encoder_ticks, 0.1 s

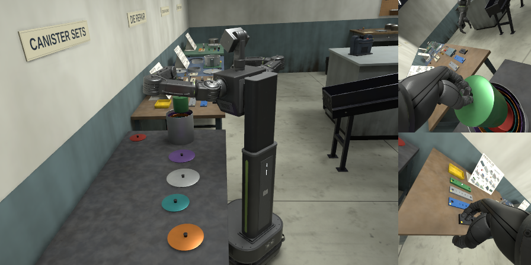R joints 108 79 -111 103 85 -50 12, 527 -376 273, 0 0 -100, 97 25 0, 44, tips 13 11 104, 20 67 105, 5 68 105, -9 34 55, -18 32 50. L joints 109 59 -101 119 102 -52 -3, 460 130 331, 0 -1 -100, -48 88 -1, 7, tips 13 -27 105, 20 -47 106, 6 -47 105, -8 -36 47, -18 -35 43. Torso joints 770. Base. Camera -1083 1244 908, 71 -58 -41, -65 -76 -5
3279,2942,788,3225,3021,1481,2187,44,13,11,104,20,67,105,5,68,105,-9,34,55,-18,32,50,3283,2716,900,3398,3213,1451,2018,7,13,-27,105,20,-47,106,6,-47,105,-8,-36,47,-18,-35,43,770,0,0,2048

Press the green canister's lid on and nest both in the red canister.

3278,2943,787,3225,3020,1482,2187,44,13,11,104,20,68,105,5,68,105,-9,34,55,-17,32,50,3279,2728,901,3384,3215,1443,2002,0,16,-46,98,17,-35,101,5,-39,101,-8,-35,47,-18,-34,43,771,0,0,2048
